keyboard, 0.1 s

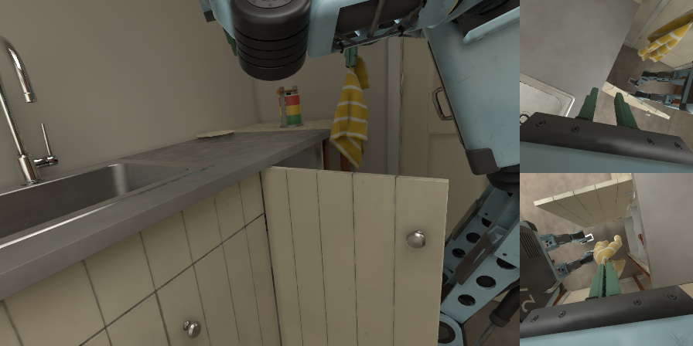R 278 -68 855, -11 98 -16, -80 1 60, 3. L -23 -116 679, 18 88 44, 93 0 -37, 30. Base. Camera 1064, -3 26 96, 99 12 0

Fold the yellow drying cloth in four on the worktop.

R> z3
